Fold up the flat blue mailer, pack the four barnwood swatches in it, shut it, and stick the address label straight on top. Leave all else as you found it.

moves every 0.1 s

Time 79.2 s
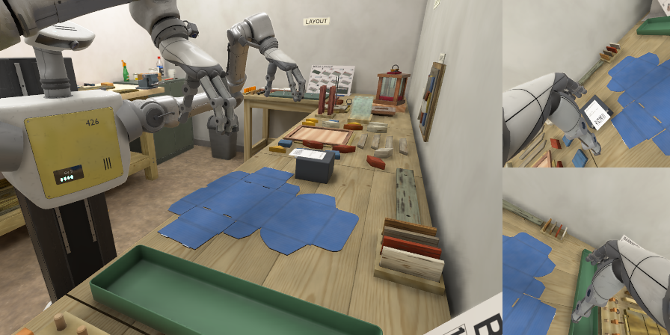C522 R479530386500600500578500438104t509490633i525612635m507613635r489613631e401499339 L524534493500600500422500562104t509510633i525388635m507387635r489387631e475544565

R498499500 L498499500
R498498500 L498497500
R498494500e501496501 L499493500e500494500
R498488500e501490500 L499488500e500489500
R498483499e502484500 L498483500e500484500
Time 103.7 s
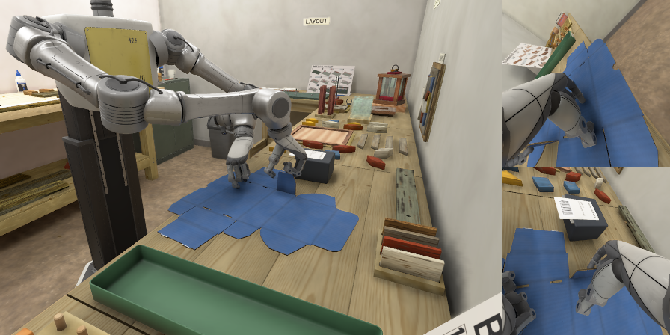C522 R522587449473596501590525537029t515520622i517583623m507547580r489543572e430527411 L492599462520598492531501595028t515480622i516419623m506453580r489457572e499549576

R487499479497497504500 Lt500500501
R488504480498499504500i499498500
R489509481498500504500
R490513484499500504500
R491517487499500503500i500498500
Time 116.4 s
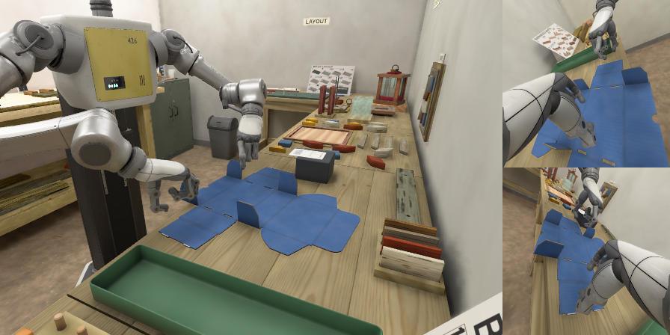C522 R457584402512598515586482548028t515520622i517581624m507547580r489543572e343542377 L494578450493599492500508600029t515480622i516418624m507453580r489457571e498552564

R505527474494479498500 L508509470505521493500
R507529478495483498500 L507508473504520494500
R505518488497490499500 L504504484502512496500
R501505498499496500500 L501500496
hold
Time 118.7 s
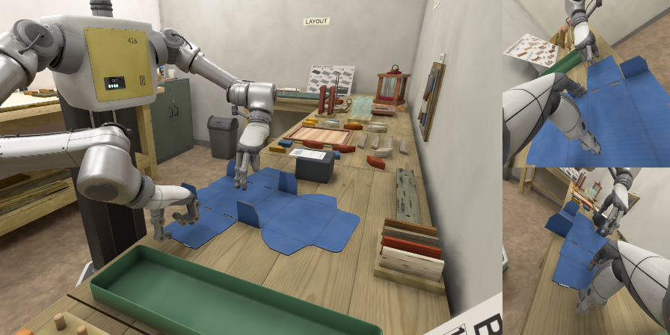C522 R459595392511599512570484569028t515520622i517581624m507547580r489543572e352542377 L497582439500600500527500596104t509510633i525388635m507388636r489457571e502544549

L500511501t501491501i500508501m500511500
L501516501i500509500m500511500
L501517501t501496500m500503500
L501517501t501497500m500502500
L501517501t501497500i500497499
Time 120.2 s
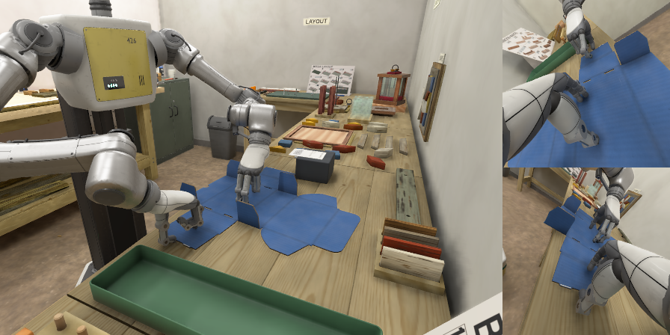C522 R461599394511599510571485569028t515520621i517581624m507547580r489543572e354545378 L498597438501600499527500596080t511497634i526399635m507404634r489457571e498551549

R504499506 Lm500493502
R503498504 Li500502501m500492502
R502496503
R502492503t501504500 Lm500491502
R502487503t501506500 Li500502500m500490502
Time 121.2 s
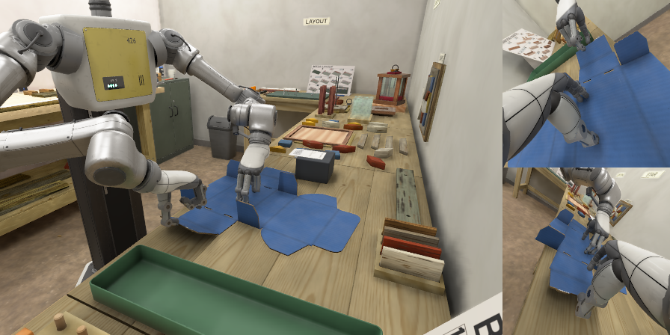C522 R464587398517597515570477568034t514514623i517581624m507547580r489543572e353543377 L498596438501600499527501596078t511497634i526402636m507403635r489457571e498551549

R508488512506500495500t502513498 Lm500486501
R505496508t502513499
R498503498 Lm500486501
R490508484 Lt499504499m500486500
R486516478 Lt499505499
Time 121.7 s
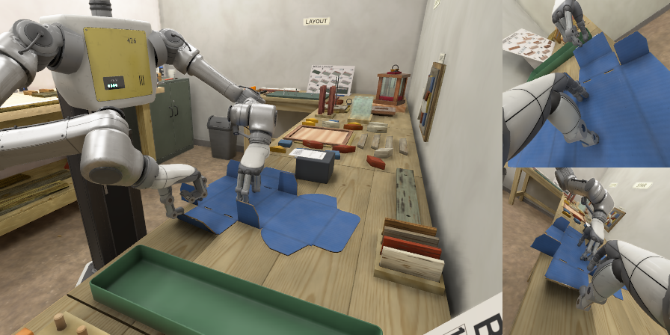C522 R464585398521596520569471567020t516527621i517581624m507547580r489543572e352544377 L498596438501600499527501596080t511496634i526401636m507400635r489457571e498551549

R487527481t499496501
R492526488t499493501
R497513496t499493501 Lt499505500m500492501
R500502500 Lt499505500
Rt500498500 Lm500495502
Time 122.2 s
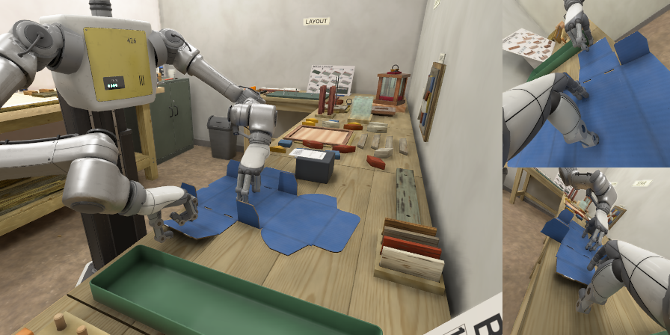C522 R460594392522595520569470566027t515521622i517581624m507547580r489543572e349547379 L498596438500600499527501596083t511497634i526401636m507395635r489457571e498551549

hold
Lt500498500i500501500m500500501
Lt500489500i500504500m500505500r500500498
Lt501481500i499508500m500509500r500500497
R501499501 Lt501481500i499508500m500511500r500500497
Lt500486500i499505500m500509500r500500497
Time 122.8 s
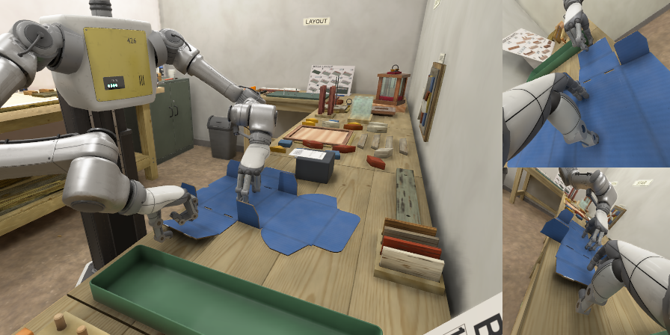C522 R460594392522595520569470566027t515520622i517581624m507547580r489543572e349546379 L498597438501600499527501596078t511496634i525404635m507399635r489457568e498551549

Lt500491501i500502501m500506501r500500497
Lt500494501i500501501r500500497
R501501501 Lt500497500i500499500m500502500r500499497
R502504501 Lt500498500m500501500
R502507502 Lt500499500r500499500
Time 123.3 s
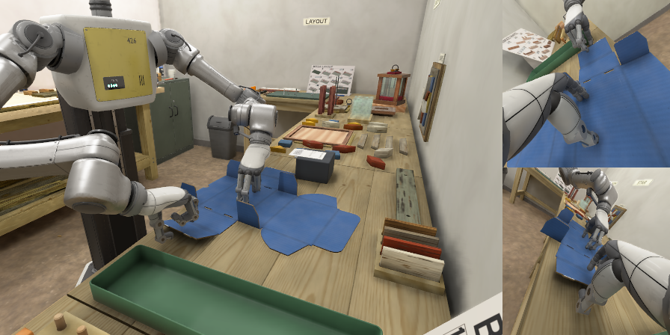C522 R460595392522595520569470566027t515520622i517581624m507547580r489543572e349547379 L498597438500600499527501596078t511496634i525403635m507400635r489456564e498551549

R502509502 Li500498500r500500502
R502509503 Lm500500501r500500503
R504504507501499499500 Lt500500501r500500503
R507500510 Lr500500503
R508499510502500499500
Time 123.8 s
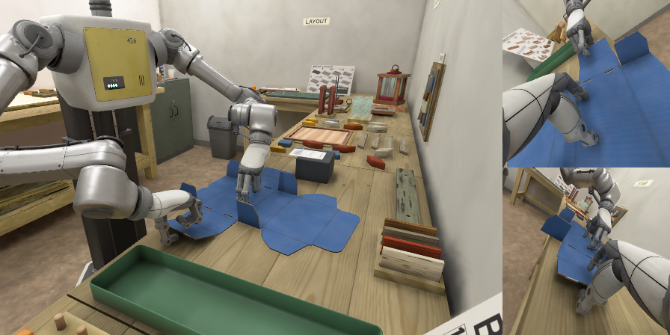C522 R463598396523595522568469567027t515520622i517581624m507547580r489543572e351549381 L498596438500600499527500596078t511496634i525404636m506401635r489456568e498550549

R508497511502500499500
R508486513504500497500 Lt500501500i500497500r500501501
R509474514505500494500
R508469514506500493500
R508470514507500493500
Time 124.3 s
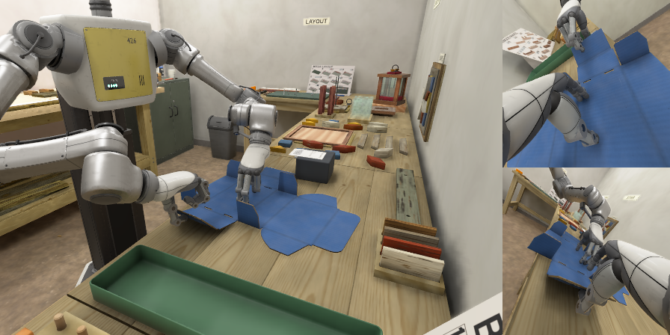C522 R467586403531590530564457563028t515520622i517581624m507547580r489543572e352550381 L498596438500600499527501596078t511496634i525404636m506401635r489457569e498550549

R510471515508500493500 Lr500500501
R512473518507500493500 Lm500499501
R514476521506500494500
R515479524504500496500
R517485526502500498500e515500501
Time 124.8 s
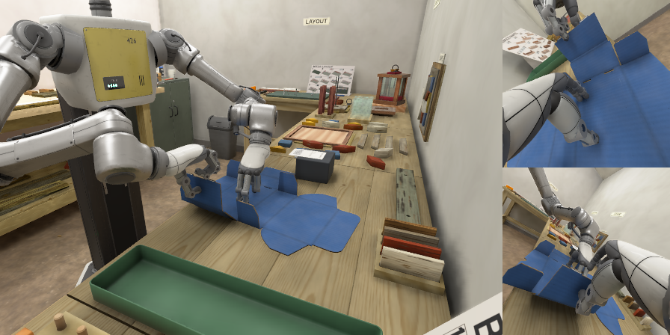C522 R474573414540583539559445558029t515519622i517581624m507547580r489543572e355553383 L498596438500600499527501596078t511496634i525404636m506401635r489457570e498550549

R519490528t500502500e518500501
R520495529e520503504
R517498526e517505505
R500500501e500501501
R485500475e485496496
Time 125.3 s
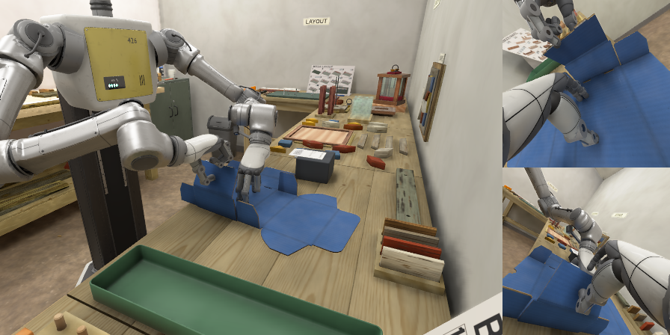C522 R479571421540583539559444558027t515521622i517581624m507547580r489544572e361553384 L498596438500600499527500596079t511496634i525402636m506400635r489457570e498550549

R489501468500499500500e493493495
R505502474499497501500
R527503484497496503500
R542504493496495504500
R548505497496494504500m500500501
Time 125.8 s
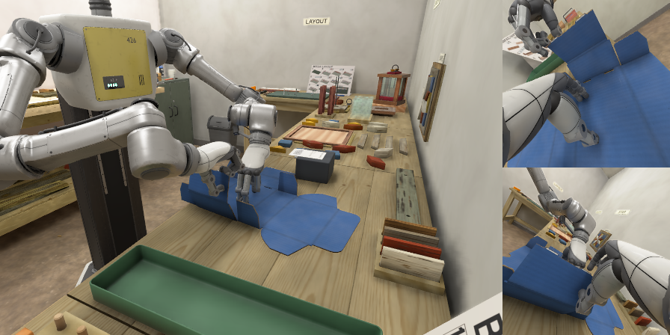C522 R489573411534586539557449564028t515520622i517581624m507547580r489544572e372549383 L498596438501600499527501596079t511496634i525402636m506401635r489457570e498550549

R549505497496495503500
R549505496496496503500
R546507495496496502500t500499500
R537518496497498501500
R527531497
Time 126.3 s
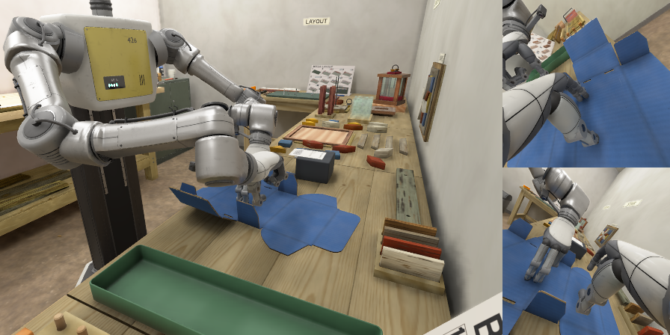C522 R512580408527589537554454571028t515520622i517581624m507547580r489544572e403541392 L498596438501600499527501596079t511496634i525402636m506401635r489457570e498550549

R514541498
R503543500
R496528502
R493509504
R494497504e491502493
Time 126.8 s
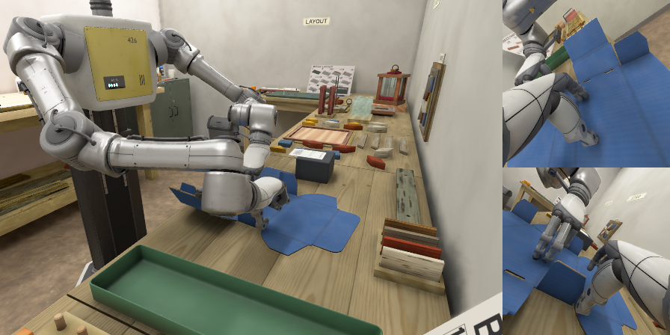C522 R513593409528589536554454571028t515520622i517581624m507547580r489544572e408544399 L498596438501600499527500596079t511496634i525402636m506401635r489457570e498550549

R495492504
R495489503
R493486505
R491484506
R489484508t500501500
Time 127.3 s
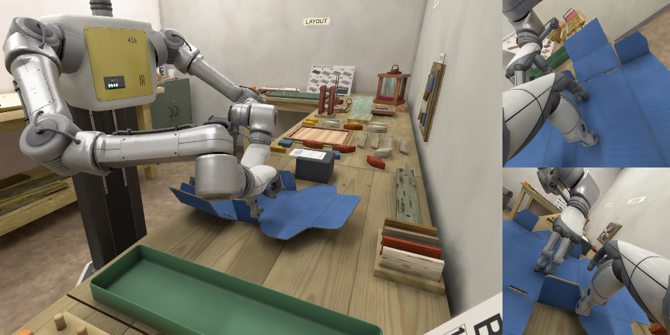C522 R510586411528589536554455571029t515519622i517581624m507547580r489544572e401545394 L498596438500600499527501596079t511496634i525402636m507401635r489457570e498550549

R487487509
R486489510
R485491511
R485493511
R490497507
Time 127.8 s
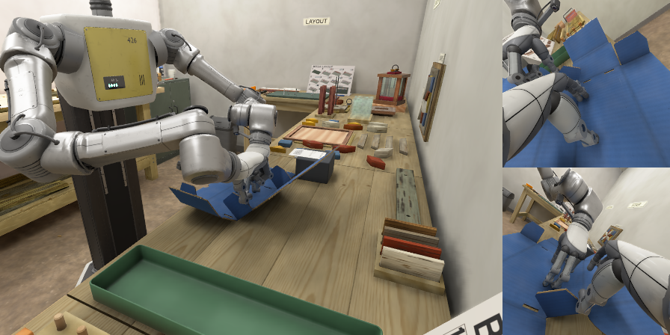C522 R503580416528589535554455571027t515520622i517581624m507547580r489543572e392547389 L498596438501600499527500596079t511496634i525402636m507401635r489457570e498550549

hold
hold
hold
R506505497t500503500i500496500
R513507492t501506500i501493500
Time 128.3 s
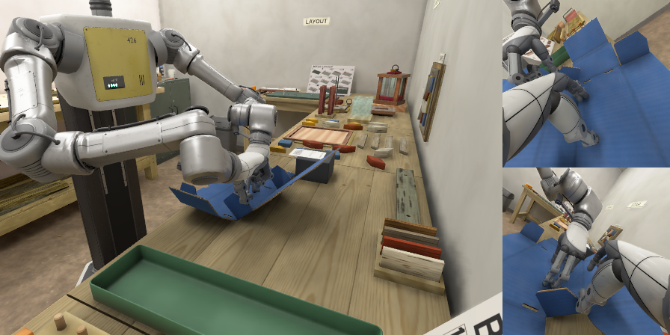C522 R504581415528589536554455571025t515522622i517579624m507547580r489544572e393547389 L498596438501600499527500596079t511496634i525402636m507401635r489457570e498550549

R516501490t501509500i501490500
R514492490t502510500i501490500
R500484490t501504500i501495500
R482479490t501504500i501496500
R465479491t500503499i500496499m500500499r500500499e465497479
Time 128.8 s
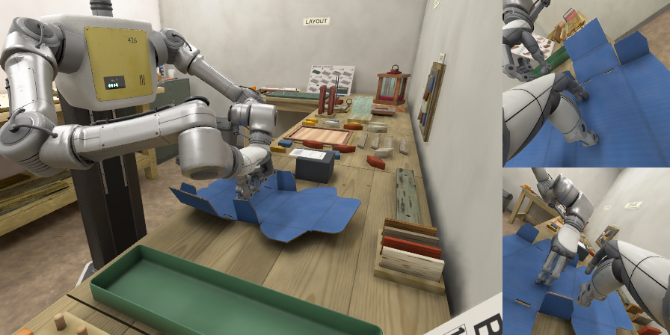C522 R502574409528589536554455571010t517532622i518569624m507547580r489544572e394543388 L498596438501600499527500596079t511496634i525402636m507401635r489457570e498550549

R456480495499500501500t501510497i502489496m500500497r500500497
R453484505495500504500t500501500i500499500m500501500r500500499
R453489515489500508500m500500501r500500501
R455494524486500510500m500500502
R457497530486500510500i499502501
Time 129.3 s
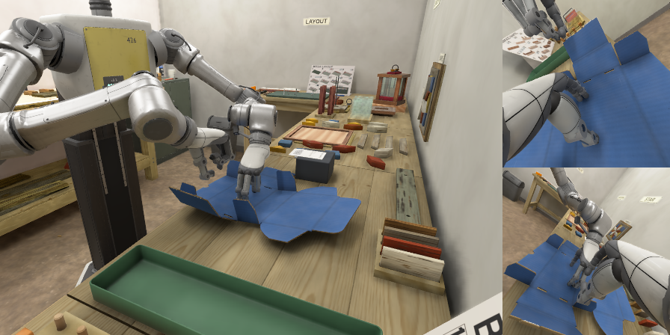C522 R479568414520596522558471576006t517534622i519566623m507547580r489543571e371538377 L498596438501600499527501596079t511496634i525402636m506401635r489457570e498550549

R458499532486500510500
R459502533486500510500
R463509535486500510500
R468517535486500510500
R478530528490500508500
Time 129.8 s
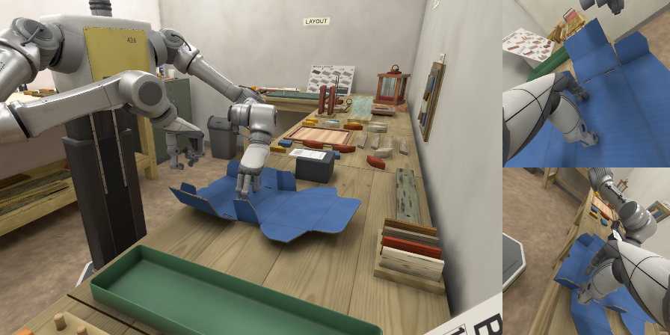C522 R456573432501600492561505579007t517534622i518567624m507547580r489544572e366534374 L498596438501600499527501596079t511496634i525402636m506401635r489457570e498550549

R487538518494500505500
R494526509
R498509503
hold
hold
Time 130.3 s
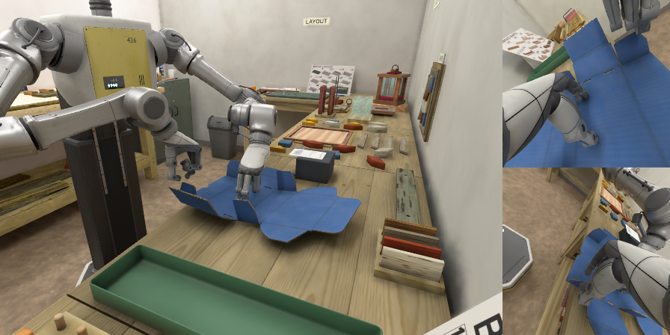C522 R453583435498599489561510578007t517534622i518567624m507547580r489544572e366540377 L498596438501600499527501596079t511496634i525402636m506401635r489457570e498550549

R501503500t500501501i500498500
R501508500t501504501i501495500
R501510501t501505500i501494500 L500513504
R501509501t501506500i501494500
R500509501t501506500i500494500 L500514504
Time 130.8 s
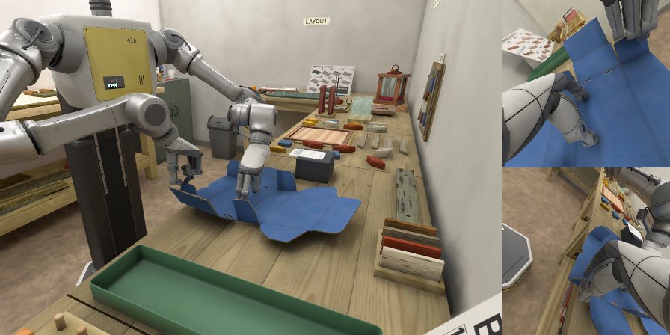C522 R453587435498599489561510578000t518540623i519561624m507547580r489544572e365542378 L498596438501600499527501596079t511496634i525402636m506401635r489457570e498550549

R500510501t501505500i500494500
R500510500t501506500 L500515504
R500509500t501511495i502490494m500500499r500500498
R501506500t502521489i504481486m500500497r500500497
Rt503528483i506474480m500500496r500500497
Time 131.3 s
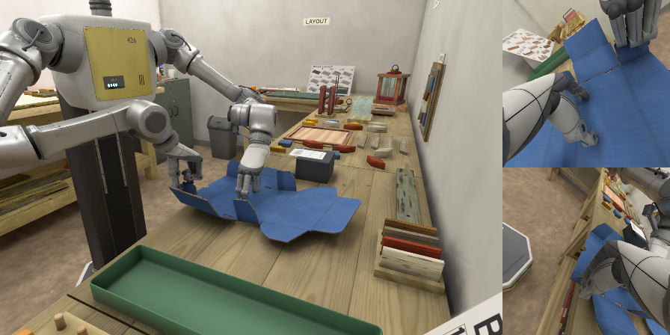C522 R453590435498599489561509579000t519543622i520558623m507547578r489544569e364544379 L498596438501600499527501596079t511496634i525402636m506401635r489457570e498550548

Rt503528485r500500497
R499502499499500501500t503527485m500500497r500500497
Rt503527485m500500497r500500497
R500501498t503527485m500500497r500500497
R505495496t503527485m500500497r500501497
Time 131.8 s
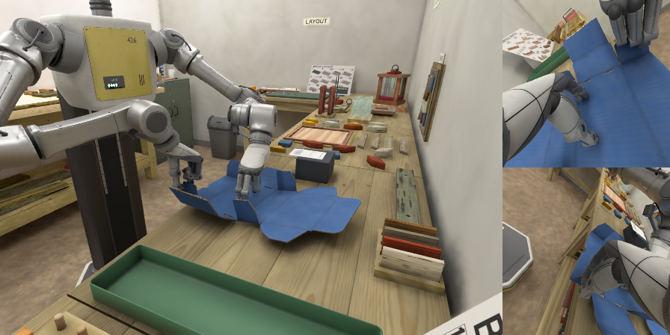C522 R453590436498599489561510579000t519544622i520558623m507547573r489544565e365544379 L498596438501600499527500596079t511496634i525401636m506401635r489457570e498550548

R511488492t503527485m500500497r500501497
R515486490t503527486m500500497r500501497
R517488489t503526486m500500497
R518490489t503526485m500501497r500501498
R519493489t503526485
